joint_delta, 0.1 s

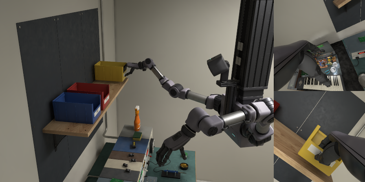R joints 88 44 44 35 -64 -24, 650 -716 66, 61 -13 -79, 76 -18 62, 2, tips 15 34 124, 21 53 124, 5 49 123, -11 48 121, -30 55 109. L joints -22 144 72 -24 47 165, 592 425 17, 0 0 -100, -100 0 0, 96, tips 15 12 123, 26 -105 124, 5 -106 125, -16 -106 122, -40 -102 103. Torso joints 717. Base. Camera 920 1400 705, -16 -92 -35, -98 17 0

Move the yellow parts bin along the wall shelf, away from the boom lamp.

R488512489521521482498t503526489i499488496m500496498r500498499l500498500 L500501499500500500500 B500500500
